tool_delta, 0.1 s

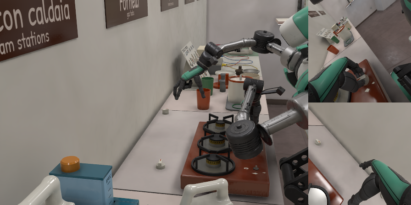R 142 455 1554, 0 100 -1, -100 0 -4, 96, tips 15 -12 123, 24 106 124, 6 106 125, -10 40 66, -22 39 59. L 400 552 1447, 2 100 1, -19 2 -98, 7, tips 15 -34 125, 24 -56 126, 6 -57 124, -10 -43 56, -22 -42 51. Base. Camera 644, -1 29 96, 100 3 0

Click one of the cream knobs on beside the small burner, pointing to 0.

R486504505500500505487t500514501i500490501m500490500r500500500l500500499 L500499498500500500493t500499500i499500500m500500500r500501501l501500500
